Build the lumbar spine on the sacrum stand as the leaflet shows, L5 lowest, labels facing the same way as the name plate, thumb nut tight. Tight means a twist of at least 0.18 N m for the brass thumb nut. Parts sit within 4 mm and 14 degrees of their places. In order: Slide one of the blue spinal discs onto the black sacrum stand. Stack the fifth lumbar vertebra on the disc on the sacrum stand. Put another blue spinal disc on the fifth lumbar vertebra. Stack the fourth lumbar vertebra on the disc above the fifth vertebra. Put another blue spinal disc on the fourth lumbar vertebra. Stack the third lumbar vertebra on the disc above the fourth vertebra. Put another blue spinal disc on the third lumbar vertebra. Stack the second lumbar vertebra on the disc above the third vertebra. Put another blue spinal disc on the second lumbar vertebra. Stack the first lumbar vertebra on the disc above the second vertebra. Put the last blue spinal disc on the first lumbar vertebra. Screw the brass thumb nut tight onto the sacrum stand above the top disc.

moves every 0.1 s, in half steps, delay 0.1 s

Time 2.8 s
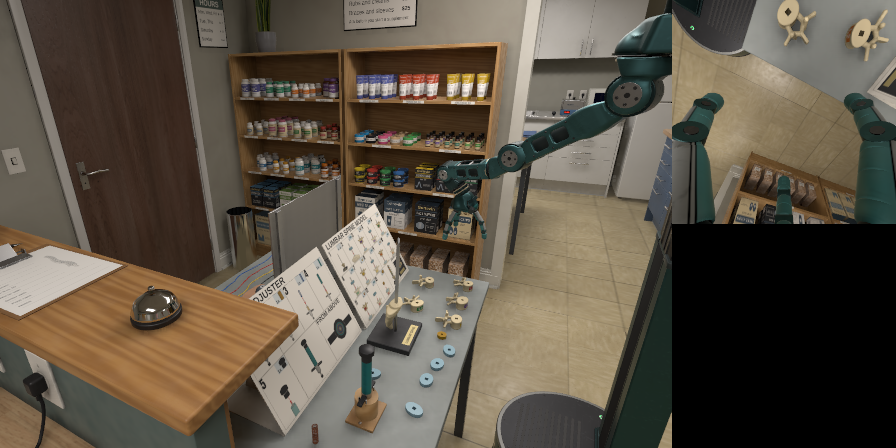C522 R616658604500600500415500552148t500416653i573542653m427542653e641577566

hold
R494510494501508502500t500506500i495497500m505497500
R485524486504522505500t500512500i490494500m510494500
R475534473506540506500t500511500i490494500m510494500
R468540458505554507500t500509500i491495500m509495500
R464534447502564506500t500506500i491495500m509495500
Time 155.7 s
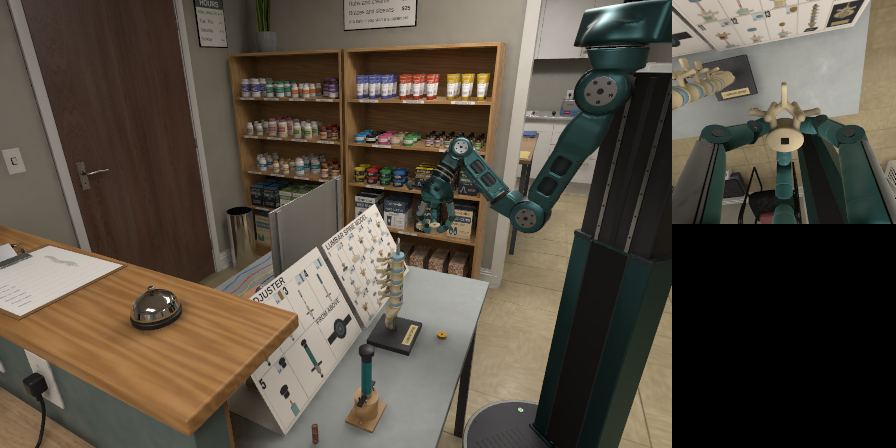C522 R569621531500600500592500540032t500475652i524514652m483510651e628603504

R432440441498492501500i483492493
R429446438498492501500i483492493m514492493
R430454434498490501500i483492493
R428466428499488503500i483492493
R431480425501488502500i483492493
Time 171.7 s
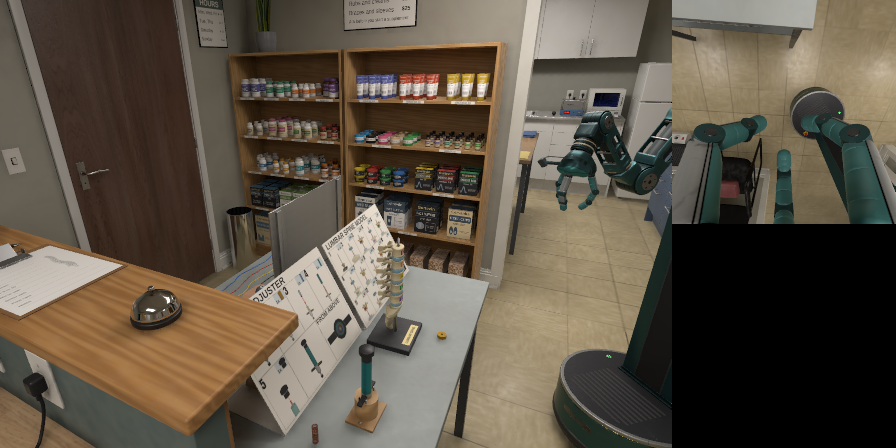C522 R670607540500600500585500553048t500468652i528516652m472516652e732594556

B497500412
B497500411
B497500411
B496500411
B496500411
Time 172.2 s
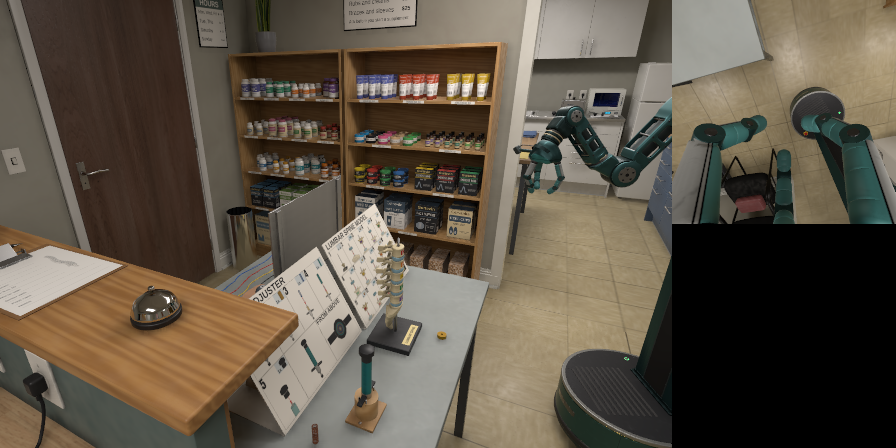C522 R669607578500600500596500527048t500468652i528516652m472516652e733594573

B496500412
B497500414
B497500418
B497500421
B497500425
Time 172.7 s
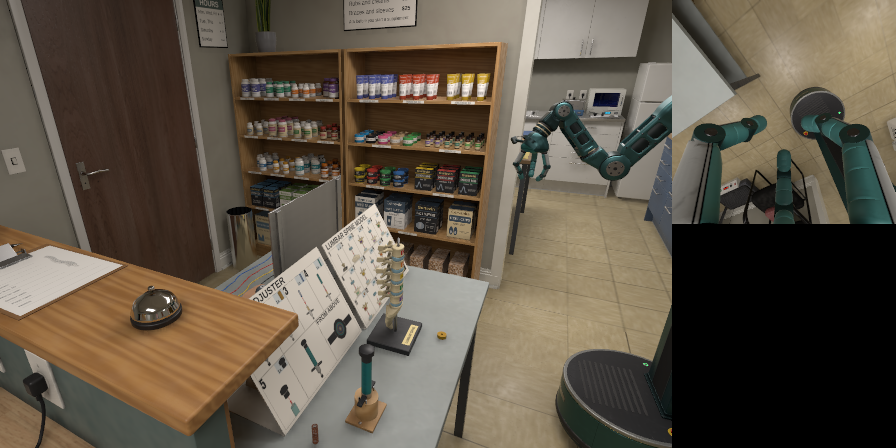C522 R681607619500600500600500494048t500468652i528516652m472516652e742594596

B497500429
B497500434
B498500439
B498500445
B498500451
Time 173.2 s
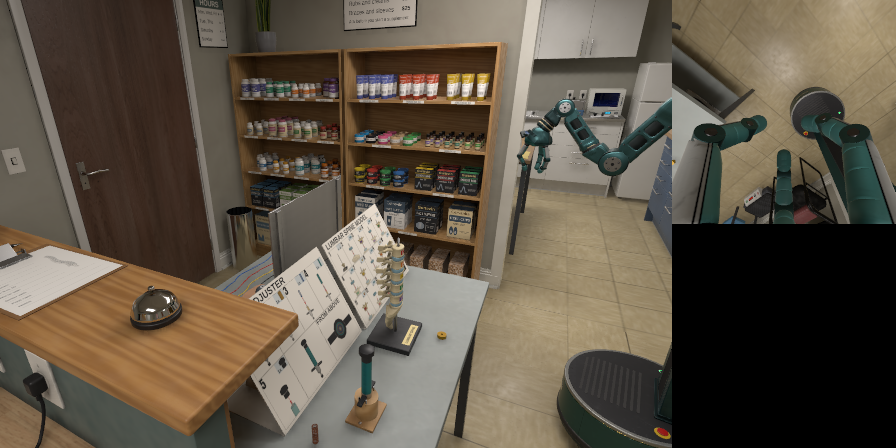C522 R697606643500600500596500473048t500468652i528516652m472516652e750594606

B498500457
R499500498 B499500464
B499500471
R499500498 B499500479
B499500486
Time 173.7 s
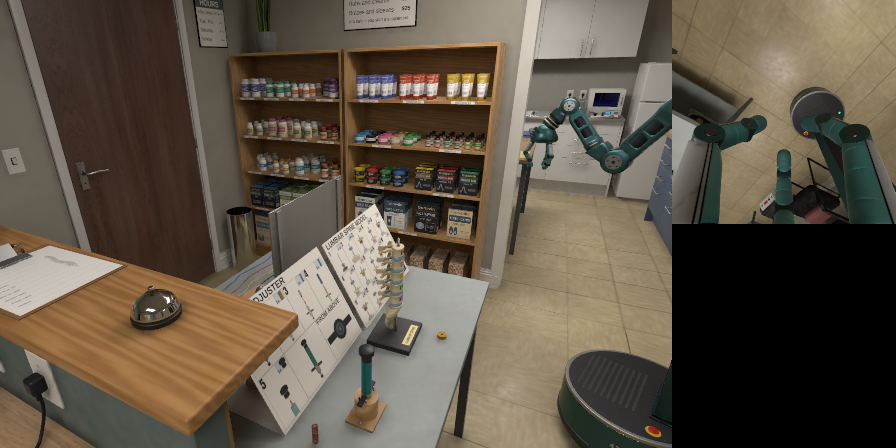C522 R709607656500600500592500460048t500468652i528516652m472516652e757594613

R497500497 B500500493
hold
hold
hold
hold
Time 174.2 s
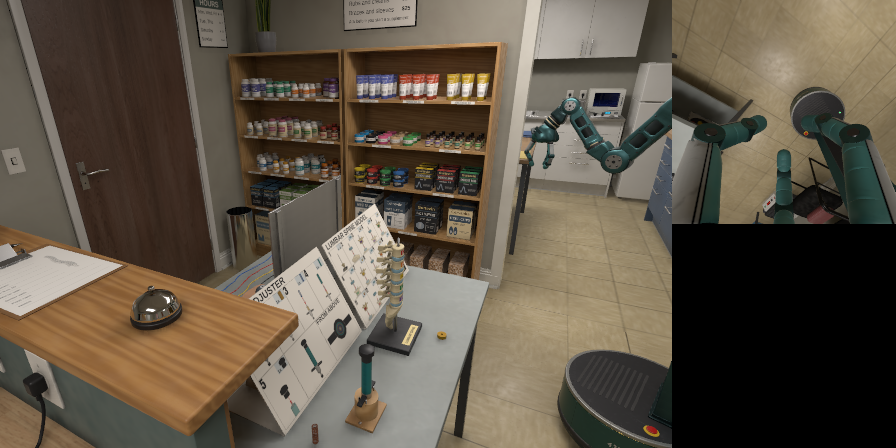C522 R710607657500600501591500458048t500468652i528516652m472516652e758594614

hold
B501500500
B504500500
B508500501
B512500502
B515500504
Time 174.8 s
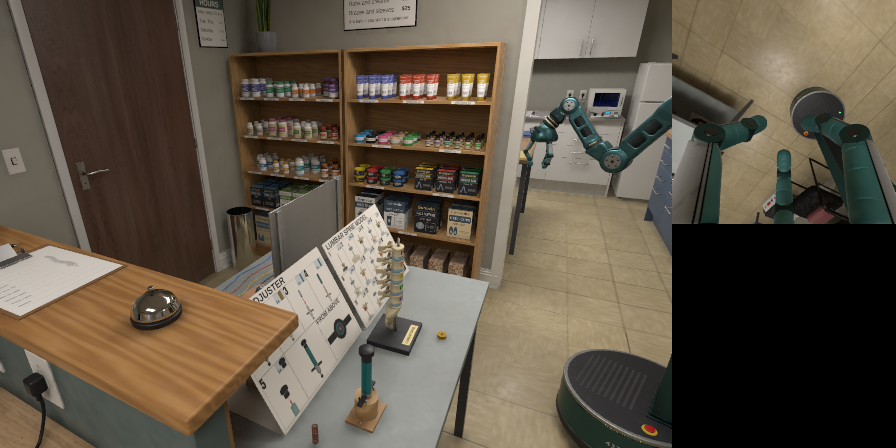C522 R709606659500600501591500458048t500468652i528516652m472516652e757594615

B519500505
B523500505
B527500505
B530500507
B534500508
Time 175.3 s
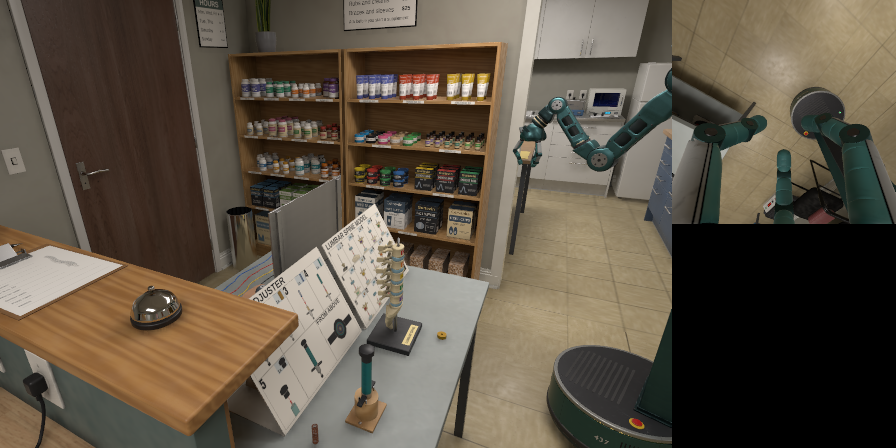C522 R698606667500600501592500460048t500468652i528516652m472516652e747594624

B537500508
B540500507
B543501508
B547501508
B550501508
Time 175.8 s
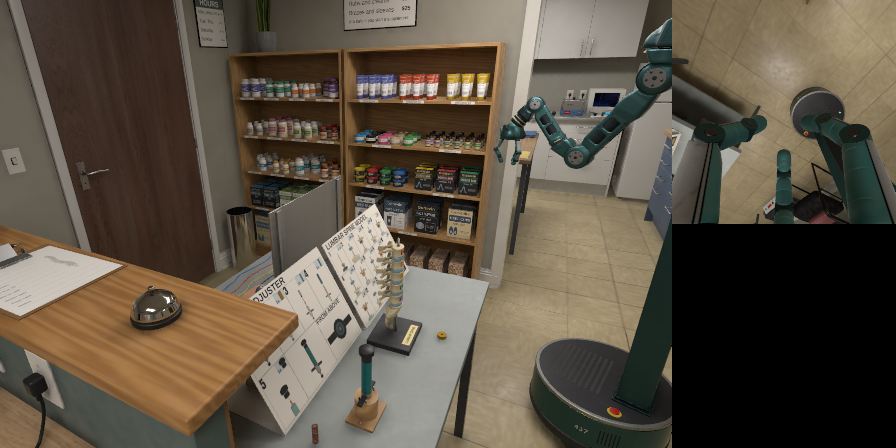C522 R681606679500600501593500463048t500468652i528516652m472516652e730594638

B553500507
B556501509
B559501510
B561501510
B563501508
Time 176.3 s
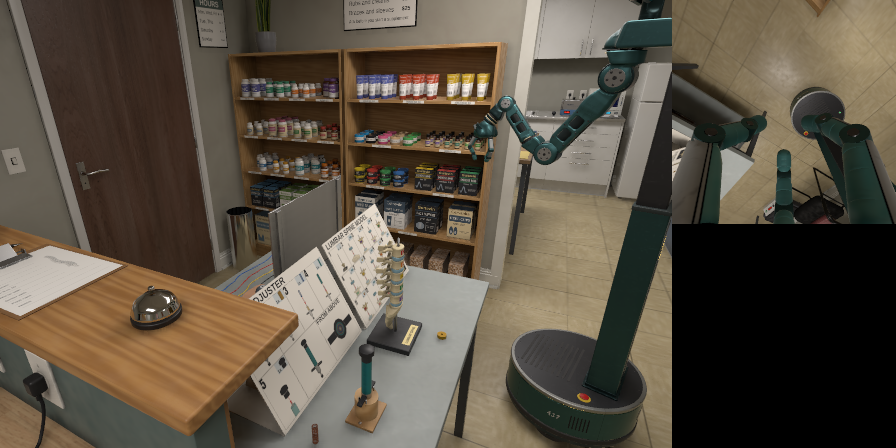C522 R659607695500600501594500465048t500468652i528516652m472516652e713594653

B565501510
B567501510
B569501511
B572501511
B573501512
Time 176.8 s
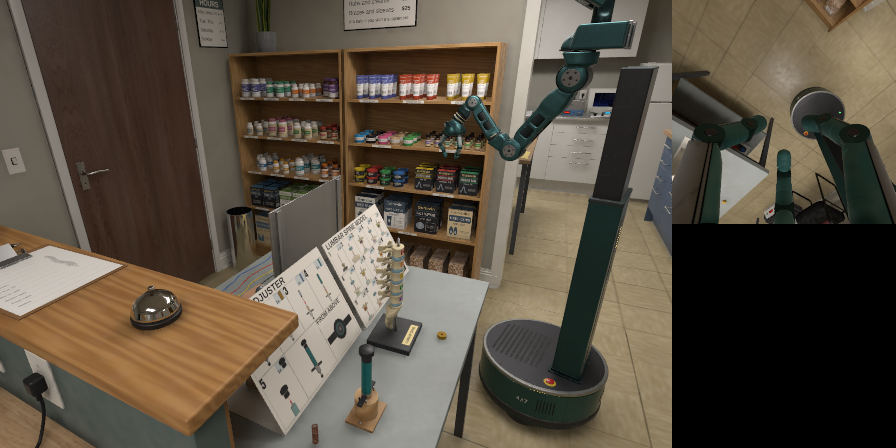C522 R627607716500600501595500469048t500468652i528516652m472516652e679594678

B575501512
B576501512
B577501512
B578501512
B579501513
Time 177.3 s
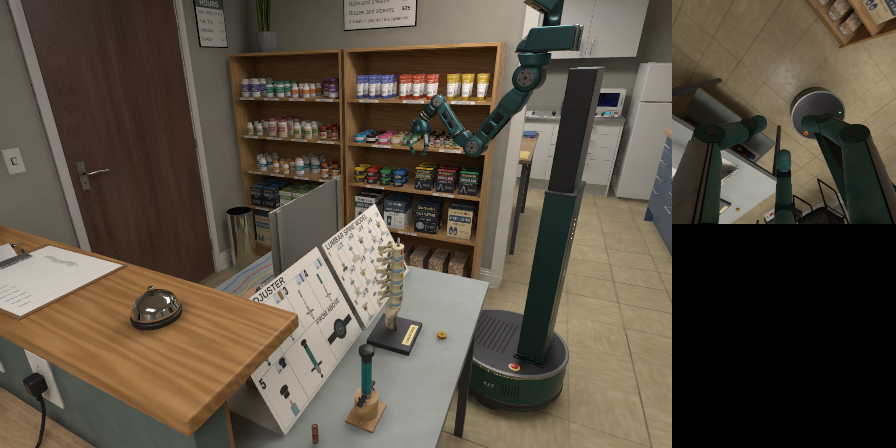C522 R592607736500600501597500474048t500468652i528516652m472516652e647594701

B580501513
B580501513
B580501513
B580501513
B580501513
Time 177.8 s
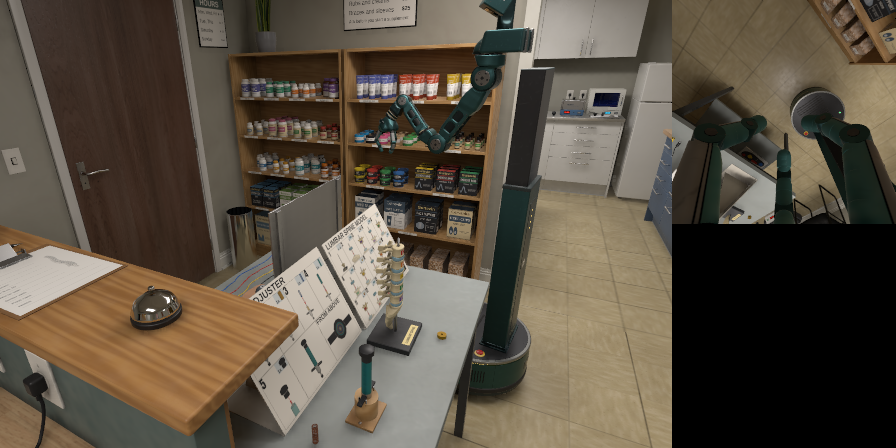C522 R555607756500600500598500478048t500468652i528516652m472516652e611594723

B580501513
B579501513
B579501513
B578501513
B577501513
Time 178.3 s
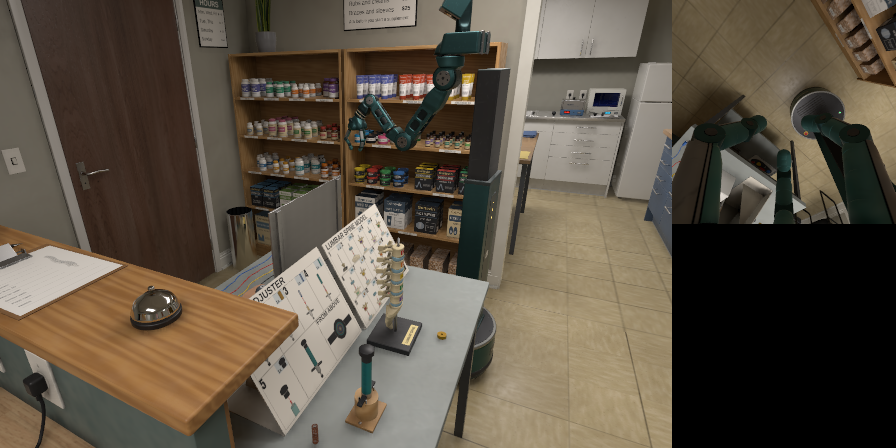C522 R517607773500600500599500483048t500468652i528516652m472516652e575594743

B575501512
B575501512
B573501512
B571501511
B569501511
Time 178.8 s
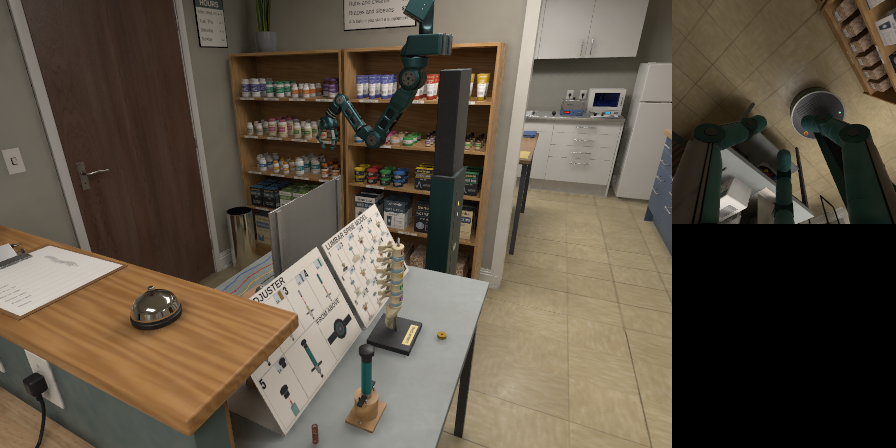C522 R481607788500600500599500488048t500468652i528516652m472516652e541594760

B567501511
B565501510
B563500509
B561500509
B558501510
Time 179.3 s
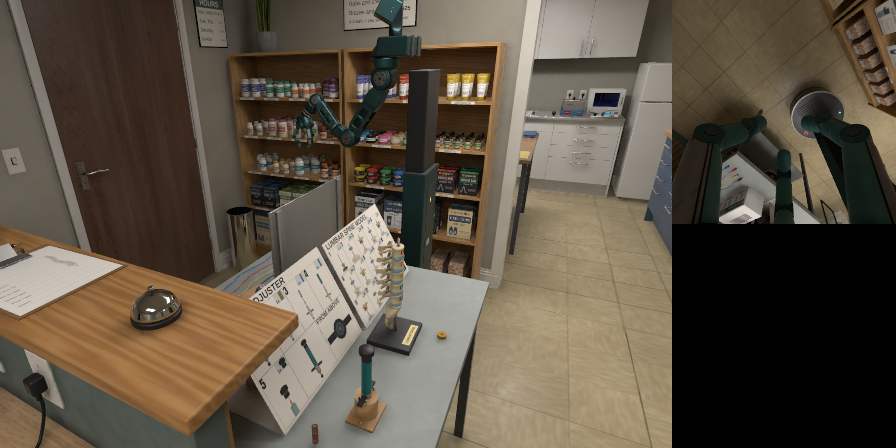C522 R453607799500600500600500491048t500468652i528516652m472516652e516594772

B555501511
B552500508
B549500507
B546500508
B543500508
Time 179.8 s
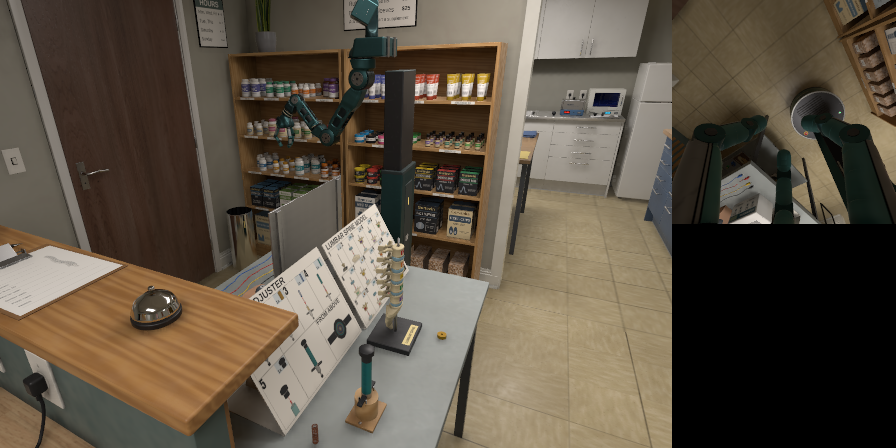C522 R424607808500600500600500494048t500468652i528516652m472516652e485594784

B540500507
B536500507
B533500506
B530500505
B526500505
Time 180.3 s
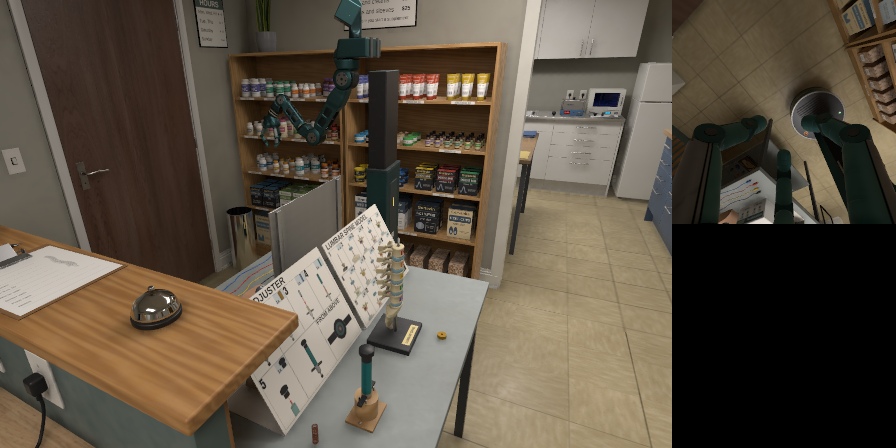C522 R406607813500600500600500496048t500468652i528516652m472516652e468594791

B522500504
B518500503
B515500503
B511500502
B507500502
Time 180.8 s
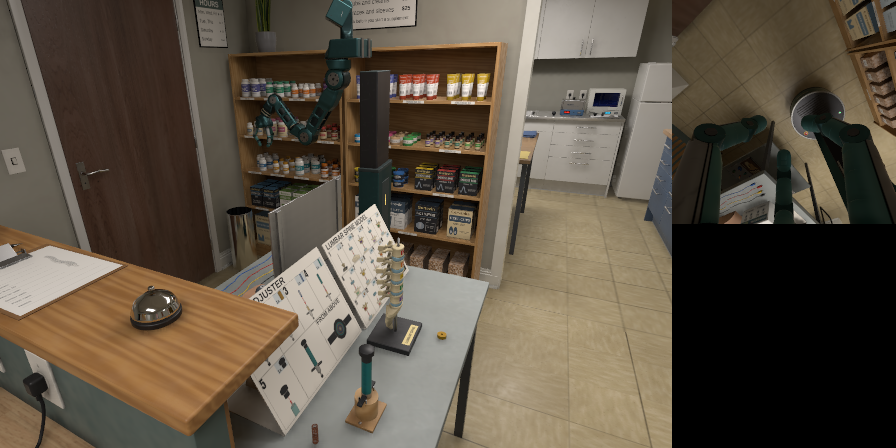C522 R397607815500600500600500498048t500468652i528516652m472516652e459594794

hold
hold
hold
B502500502
B509500508
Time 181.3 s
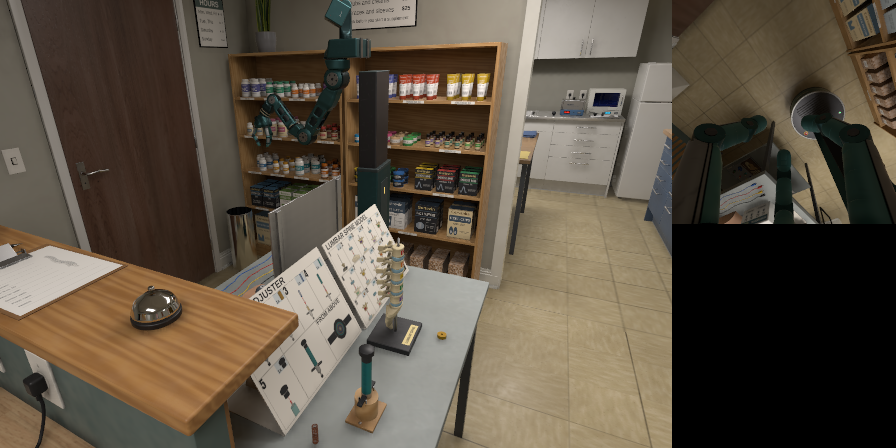C522 R397606815500600501600500498048t500468652i528516652m472516652e458594794

B520500518
B533501530
R490504501 B544502541
B553502549
R491504499 B560503554
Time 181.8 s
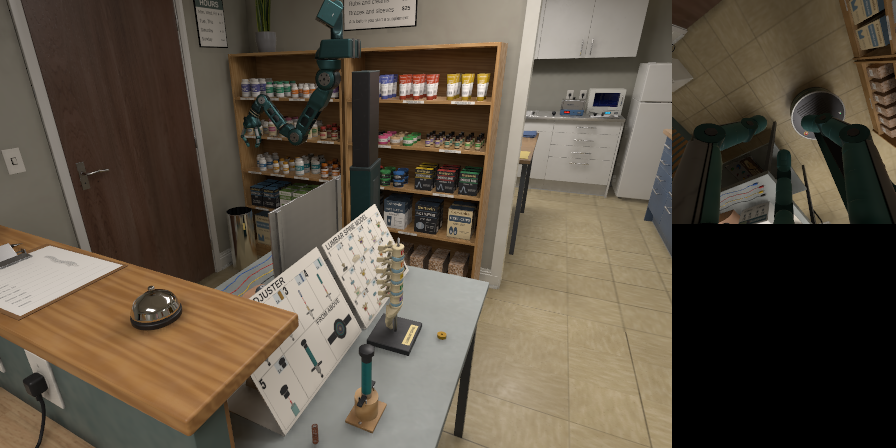C522 R379606808499600500600501508048t500468652i528516652m472516652e445594794

B566503560
R499500496 B568504563
B568504562
B566504561
B562503556
